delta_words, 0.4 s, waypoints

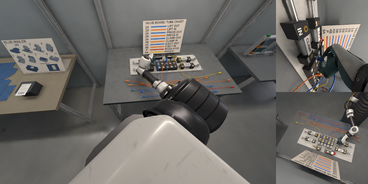R 156 613 659, 74 64 20, -26 0 97, 2, tips 19 35 106, 18 58 108, 7 45 62, -10 44 55, -22 42 50. Base. Head -45 60. Camera 695, 0 87 50, 100 0 0

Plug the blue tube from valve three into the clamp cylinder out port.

R right 1 down 7 away 1 close 1t501509495i502491495m500501500r500499501l500500500 B500500500
